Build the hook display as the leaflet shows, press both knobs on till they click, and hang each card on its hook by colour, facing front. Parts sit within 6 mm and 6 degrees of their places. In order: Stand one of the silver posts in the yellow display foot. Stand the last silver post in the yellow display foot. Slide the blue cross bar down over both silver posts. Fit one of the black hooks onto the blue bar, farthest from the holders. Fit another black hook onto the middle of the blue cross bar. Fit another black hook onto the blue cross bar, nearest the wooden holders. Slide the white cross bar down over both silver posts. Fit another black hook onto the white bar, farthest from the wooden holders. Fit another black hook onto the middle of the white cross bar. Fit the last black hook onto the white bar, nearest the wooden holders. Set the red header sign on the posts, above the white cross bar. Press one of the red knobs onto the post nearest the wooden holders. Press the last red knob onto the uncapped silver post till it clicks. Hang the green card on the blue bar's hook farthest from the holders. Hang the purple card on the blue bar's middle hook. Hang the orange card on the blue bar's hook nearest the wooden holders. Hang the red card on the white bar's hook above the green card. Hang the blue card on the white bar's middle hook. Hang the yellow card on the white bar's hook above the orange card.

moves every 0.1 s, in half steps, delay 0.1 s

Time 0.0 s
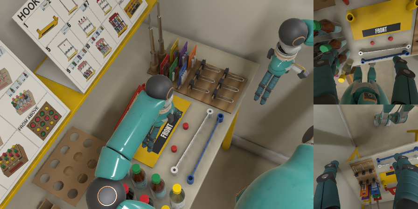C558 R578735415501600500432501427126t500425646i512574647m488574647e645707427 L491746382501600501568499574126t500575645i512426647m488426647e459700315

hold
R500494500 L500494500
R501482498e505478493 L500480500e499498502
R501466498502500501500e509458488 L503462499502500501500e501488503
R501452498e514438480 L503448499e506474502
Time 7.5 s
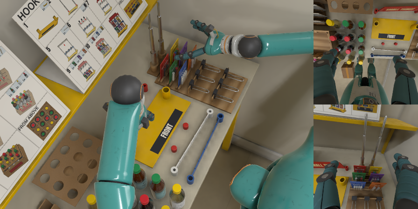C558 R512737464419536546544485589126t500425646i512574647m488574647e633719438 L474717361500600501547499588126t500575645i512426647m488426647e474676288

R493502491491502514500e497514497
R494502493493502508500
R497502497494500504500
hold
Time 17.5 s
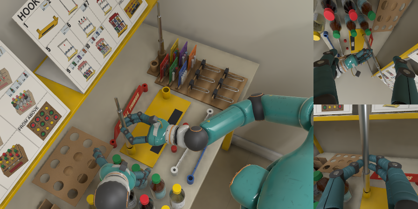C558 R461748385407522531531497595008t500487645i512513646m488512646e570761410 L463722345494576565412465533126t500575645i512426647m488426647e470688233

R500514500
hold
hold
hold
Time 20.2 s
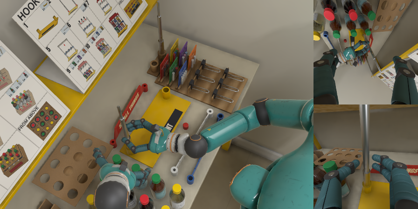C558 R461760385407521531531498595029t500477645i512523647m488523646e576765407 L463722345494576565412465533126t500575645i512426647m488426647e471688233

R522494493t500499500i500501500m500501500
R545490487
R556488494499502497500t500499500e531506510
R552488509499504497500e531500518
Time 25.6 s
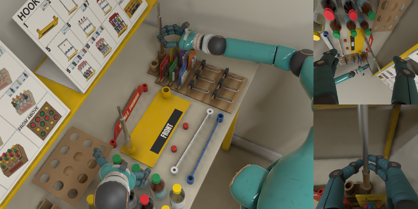C558 R488760493413521545546499589008t500486645i512512647m488512646e607738437 L463722345494576565412465533126t500575645i512426647m488426647e470688233

R500466500
R500454500e507460515
R501448498
R501448498
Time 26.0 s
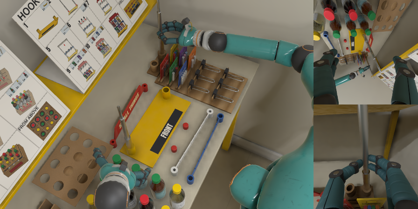C558 R488754493413521545546499589008t500486645i512512647m488512646e608734439 L463722345494576565412465533126t500575645i512426647m488426647e471688233

R502444490499494502500
R505434481499488502500
R511426461501482503500
R511422438500478504500
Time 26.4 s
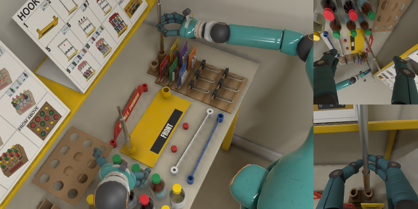C558 R489742491412521542542500591008t500486645i512512647m488512646e611723442 L463722345494576565412465533126t500575645i512426647m488426647e471688233

R507434419499476502500
R503450407499474502500
R502476400500472500500
R501500396500472500500
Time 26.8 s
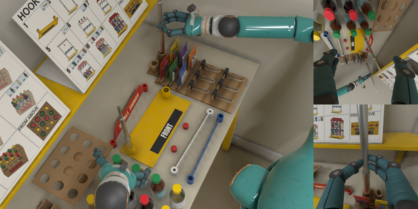C558 R491727474405519526527500596008t500486645i512512647m488512646e619710443 L463722345494576565412465533126t500575645i512426647m488426647e471688233

R506528401501474498500
R508550411501474498500
R509562431501476498500
R511566449501480498500
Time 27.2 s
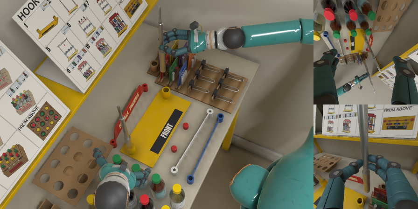C558 R492732453402520507507500600008t500487645i512512647m488512646e623710443 L463722345494576565412465533126t500575645i512426647m488426647e471688233

R507558471501488498500
R502546490500494500500
R501526498
hold
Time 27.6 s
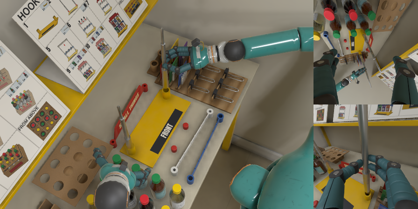C558 R493744445402521498497500600008t500487645i512512647m488512646e623716442 L463722345494576565412465533126t500575645i512426647m488426647e471688233

hold
hold
hold
R499506502
R499512502501500498500
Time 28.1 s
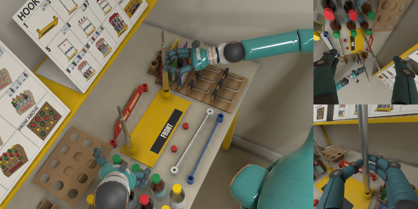C558 R493746445402521497497500600008t500487645i512512647m488512646e623716442 L463722345494576565412465533126t500575645i512426647m488426647e471688233

R500516500
R500514500
R500516500
R500514500
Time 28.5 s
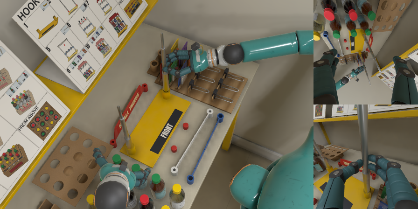C558 R493749445402521497497499600008t500487645i512512647m488512646e623718441 L463722345494576565412465533126t500575645i512426647m488426647e471688233

hold
R502502501
hold
R500500500
hold
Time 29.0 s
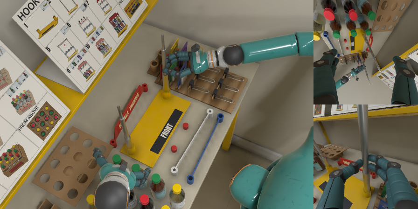C558 R493750445402521497497499600008t500487645i512512647m488512646e623719441 L463722345494576565412465533126t500575645i512426647m488426647e471688233

hold
R500514500
R500526500
R500534500
R499530502
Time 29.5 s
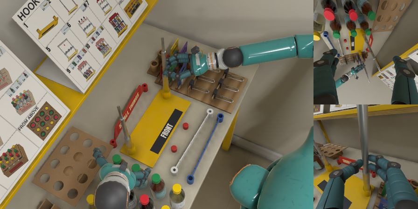C558 R493754445402522497497499600008t500487645i512512647m488512646e622722441 L463722345494576565412465533126t500575645i512426647m488426647e471688233

R500528500
R500522500
R500512500
Rt500524488i500479490m500482491
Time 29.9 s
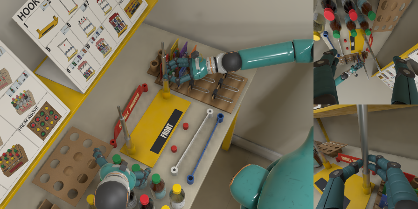C558 R493760446402521497497499600008t500487645i512512647m488512646e622726440 L463722345494576565412465533126t500575645i512426647m488426647e471688233

hold
hold
Rt500513495i500489496m500490496
Rt500501500i500499500m500500501
Rt500499500i500501500m500502500
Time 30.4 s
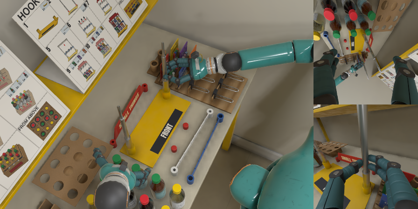C558 R493760446402521497497499600009t500486645i512512647m488512646e622726440 L463722345494576565412465533126t500575645i512426647m488426647e471688233

Rt500498500i500503500m500503500
Rt500497499i500503499m500503499
Rt500492499i500509499m500508499
Rm500508500
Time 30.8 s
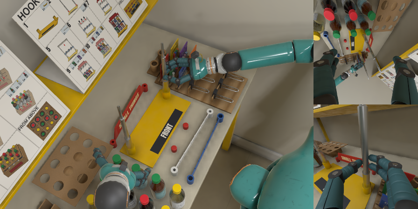C558 R493760446402521497497499600014t500483646i512515647m488515646e622726440 L463722345494576565412465533126t500575645i512426647m488426647e471688233

Rt500495500
hold
hold
Rm500501500
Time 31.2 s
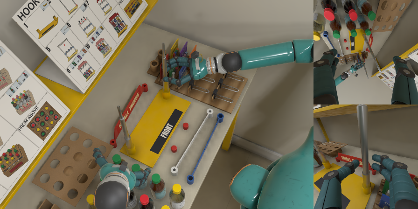C558 R493760446402521497497499600029t500476645i512522646m488522646e622726440 L463722345494576565412465533126t500575645i512426647m488426647e471688233

hold
hold
R527496502
R551490500501498498500
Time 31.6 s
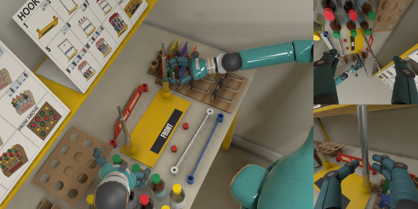C558 R493760446402521497497499600029t500476645i512523646m488523646e622726440 L463722345494576565412465533126t500575645i512426647m488426647e471688233

R548490497508496490500
R528492494519494479500
R520496488523492473500
R519500484521492472500
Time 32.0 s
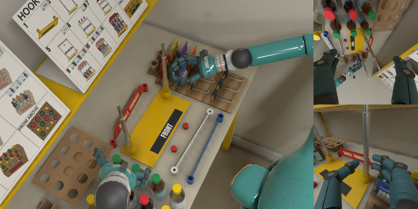C558 R502758445404529496494493600030t500476645i512523646m488523646e628716440 L463722345494576565412465533126t500575645i512426647m488426647e471688233

R520504480521492472500
R519504477521492474500
R516506476520492476500
R515510472519492473500
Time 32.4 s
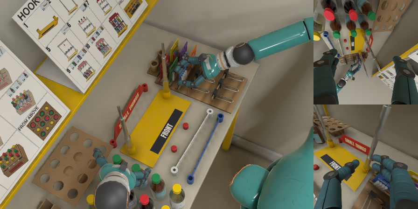C558 R506759441412548497486479597030t500476645i512523646m488523646e624698442 L463722345494576565412465533126t500575645i512426647m488426647e471688233

R514512469519490473500
R512512464520488471500
R509516459520488469500
R508516456520486469500
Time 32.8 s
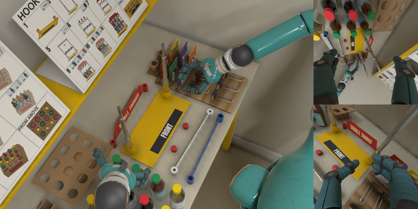C558 R509761435423564500474469591030t500476645i512523646m488523646e620688442 L463722345494576565412465533126t500575645i512426647m488426647e471688233

R506518457520486469500
R506518457520488469500
R504518455520488469500
R505518453518486470500
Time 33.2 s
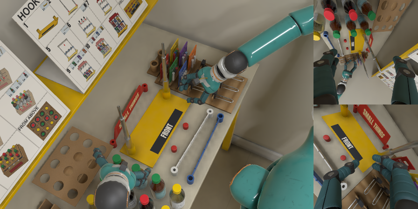C558 R512766426440580504458463583030t500476645i512523646m488523646e612688444 L463722345494576565412465533126t500575645i512426647m488426647e471688233

R505518453518486470500
R506518451520486471500
R507518447520484471500
R511518444520484471500
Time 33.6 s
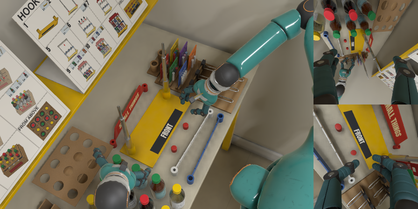C558 R513770416457590511442463572030t500476645i512523646m488523646e599690445 L463722345494576565412465533126t500575645i512426647m488426647e471688233

R513518443520484471500
R517518440520484471500
R519516439521484472500
R521516435521484474500e400510466
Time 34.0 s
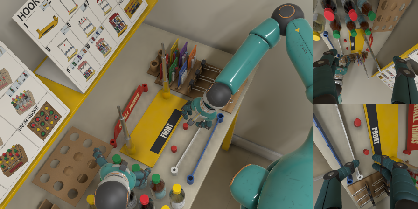C558 R517774404475595520426468559030t500476645i512523646m488523646e581693442 L463722345494576565412465533126t500575645i512426647m488426647e471688233

R523516434521484474500
R525518435521482474500
R523518440517484477500e413512447
R520518454513488482500e432506453
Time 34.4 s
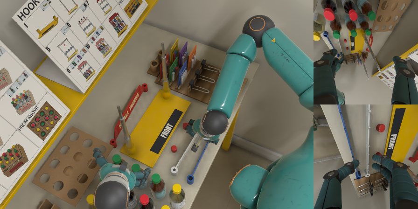C558 R522777391490594533414475544030t500476645i512523646m488523646e560696434 L463722345494576565412465533126t500575645i512426647m488426647e470688233

R514514473509494488500e459504467
R506508490
hold
R500502500
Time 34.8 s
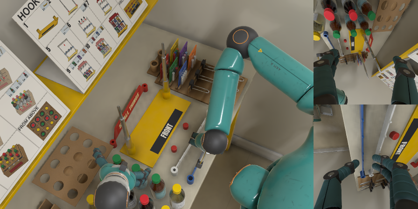C558 R525780384496592540409480537030t500476645i512523646m488523646e550697426 L463722345494576565412465533126t500575645i512426647m488426647e471688233

hold
hold
hold
R502516505
R506534513t500506498i500495499m500495499
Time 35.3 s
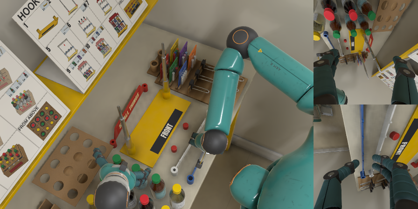C558 R525780384496592539409480537030t500476645i512523646m488523646e550698426 L463722345494576565412465533126t500575645i512426647m488426647e471688233

R507544515t500503500i500497500m500497500
R507544515t500505499i500496499m500496499
R506536511t500513496i500489497m500490497
R505526508500498500500t500502500i500498500m500498500
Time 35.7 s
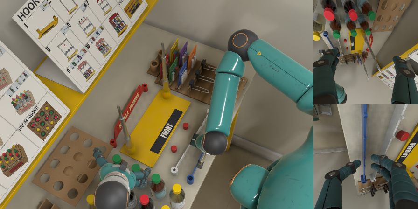C558 R526788387496592539409480537022t500480645i512520646m488520646e552703428 L463722345494576565412465533126t500575645i512426647m488426647e471688233

R503514503t500507498i500494499m500494499
Rt500493503i500505502m500505502
hold
hold
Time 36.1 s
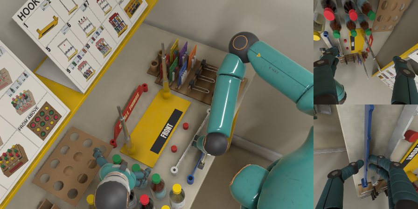C558 R527792388496592539409480537011t500487643i512514645m488514645e552705428 L463722345494576565412465533126t500575645i512426647m488426647e471688233

Rt500503501i500496501m500496501
Ri500496500m500496500
Rt500505500i500495500m500495500
Rt500506500i500494500m500495500
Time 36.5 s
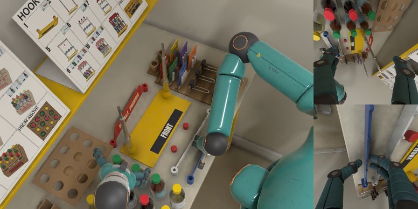C558 R527792388496592539409480537014t500484646i512516647m488516647e552705428 L463722345494576565412465533126t500575645i512426647m488426647e471688233

Rt500506500m500495500
Rt500505500i500494500m500495500
Rt500506500i500494500m500495500
Rt500501500i500497500m500495500
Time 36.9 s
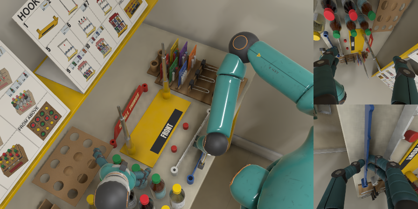C558 R527792388496592539409480537003t500490646i512510647m488510647e552705428 L463722345494576565412465533126t500575645i512426647m488426647e471688233

Rt500504498i500496498m500497499
Rt500512494i500490495m500491496
Rt500520489i500485492m500486493
Rt500522488i500483492m500485492
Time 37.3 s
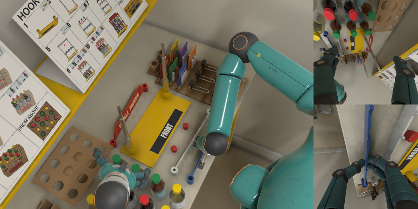C558 R527792388496592539409481537000t500492646i512508647m488508647e552705428 L463722345494576565412465533126t500575645i512426647m488426647e471688233

R500496500i500483492m500485492
R500488500
R497470501498498499500
R496448505498496499500
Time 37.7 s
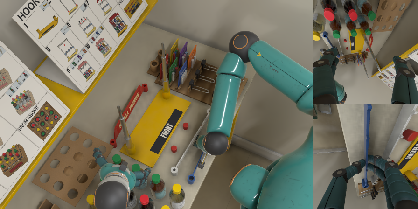C558 R527790388496592539409481537000t500492645i512508647m488508646e553705428 L463722345494576565412465533126t500575645i512426647m488426647e471688233

R491428518498490499500e522438515
R485414535498482499500e538422523
R476410546498480499500e554424527
R473410554499482497500e562432524
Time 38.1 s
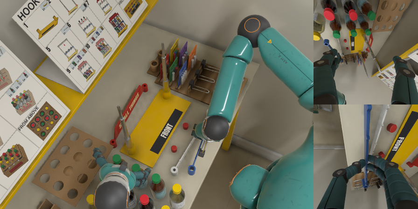C558 R524774393493593537406482528000t500493645i512508647m488508646e558692432 L463722345494576565412465533126t500575645i512426647m488426647e470688233

R469410554497486497500e560438517
R468410550497490497500e551446511
R466408545497494497500e539454504
R467404537498500495500e523456496
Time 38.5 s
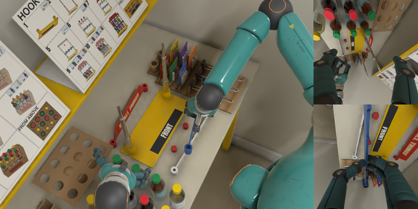C558 R518755404491594534403484519000t500493645i512508647m488508646e570679436 L463722345494576565412465533126t500575645i512426647m488426647e471688233

R463402531498504495500e510460491
R458404525499508497500e495464485
R452406520501510498500e481466478
R444410517501512498500e466470472
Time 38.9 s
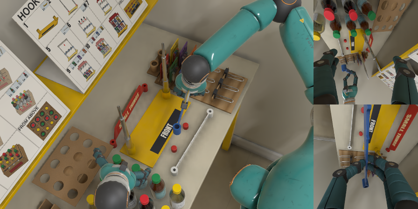C558 R509734411495594533404487523000t500493645i512508647m488508646e573670434 L463722345494576565412465533126t500575645i512426647m488426647e470688233

R435414514502514501500e455470466
R427424511504514501500e447476460
R422426509505514504500e441476452
R416432506507512505500
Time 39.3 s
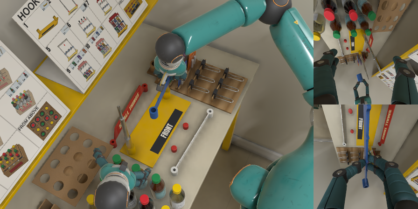C558 R495716414499594534406487533000t500493645i512508647m488508646e564664427 L463722345494576565412465533126t500575645i512426647m488426647e470688233

R419446505507510505500
R425458506506510507500
R444476506504508506500
R467500502503504503500
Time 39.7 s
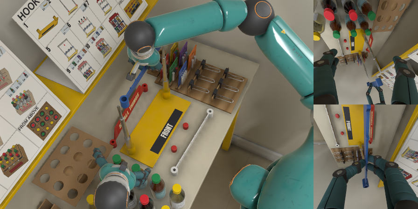C558 R478705415499593538410482540000t500493645i512508647m488508646e551661416 L463722345494576565412465533126t500575645i512426647m488426647e471688233

R485510501
hold
hold
hold
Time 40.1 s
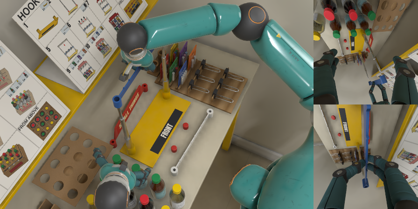C558 R475707415498592539410481540000t500493645i512508647m488508646e547663413 L463722345494576565412465533126t500575645i512426647m488426647e471688233

hold
hold
R499508504497502497500
R498518506494504493500
R499528504494504493500
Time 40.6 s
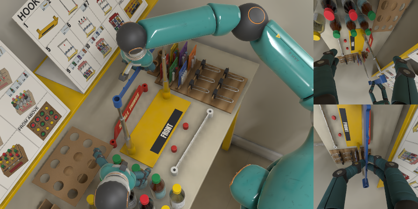C558 R475708416500593538410483541000t500493645i512508647m488508646e547663413 L463722345494576565412465533126t500575645i512426647m488426647e471688233

R499534502
R500544500
R500556500e500518511
R500560500
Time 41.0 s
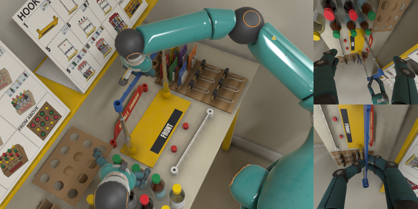C558 R475716416502593536411486543000t500493645i512508647m488508646e546667414 L463722345494576565412465533126t500575645i512426647m488426647e471688233

R500554500
R500534500
hold
R500498500
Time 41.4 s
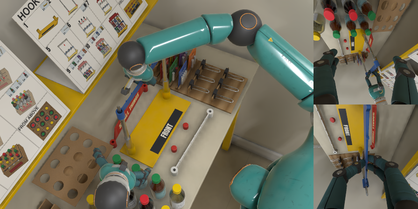C558 R475726416502593536411486543000t500493645i512508647m488508646e545671416 L463722345494576565412465533126t500575645i512426647m488426647e471688233

hold
hold
R498504499
R499510497501500498500
R501512498
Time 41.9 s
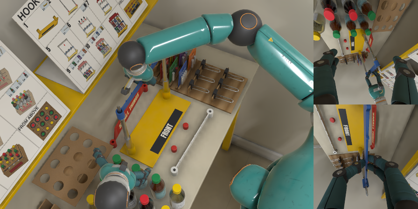C558 R475726416502593536411486543000t500493645i512508647m488508646e545671416 L463722345494576565412465533126t500575645i512426647m488426647e471688233

R500512500
R500512500
R500512500
R501508498
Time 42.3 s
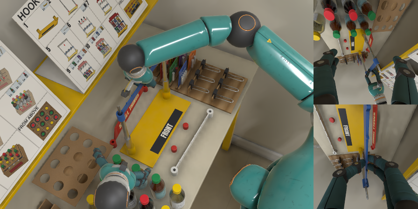C558 R475729416503593536411486543000t500493645i512508647m488508646e545672416 L463722345494576565412465533126t500575645i512426647m488426647e471688233

hold
R500508500
hold
hold
R500502500
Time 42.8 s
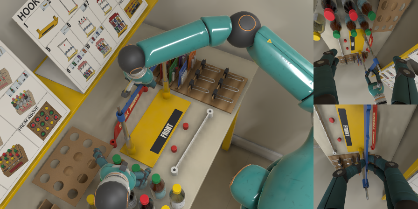C558 R475729416503593536411486543000t500493645i512508647m488508646e545673416 L463722345494576565412465533126t500575645i512426647m488426647e471688233

R500496500
R500492500
R500486500
hold
hold
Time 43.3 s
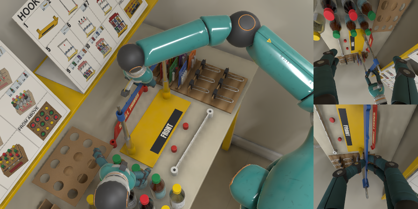C558 R475727416503593536411486543000t500493645i512508647m488508646e545672415 L463722345494576565412465533126t500575645i512426647m488426647e471688233

hold
R500500500
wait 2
R500506500
R500512500498500499500
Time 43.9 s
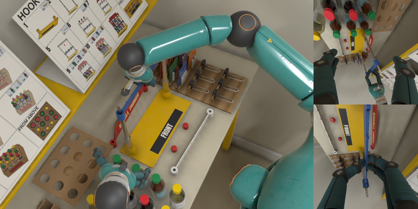C558 R475727416503593536411486543000t500493645i512508647m488508646e545672415 L463722345494576565412465533126t500575645i512426647m488426647e471688233

R500516500
R500514500
hold
hold
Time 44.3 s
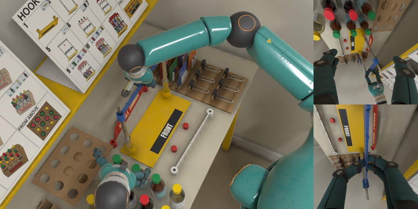C558 R475729416503593535411487543000t500493645i512508647m488508646e545673416 L463722345494576565412465533126t500575645i512426647m488426647e471687233

hold
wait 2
R502504501
R502498501
R500492500
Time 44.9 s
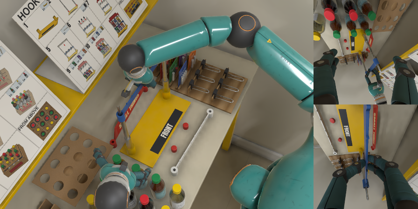C558 R475729416503593535411487543000t500493645i512508647m488508646e545673416 L463722345494576565412465533126t500575645i512426647m488426647e471688233

R500488500
R500488500
hold
R500500500
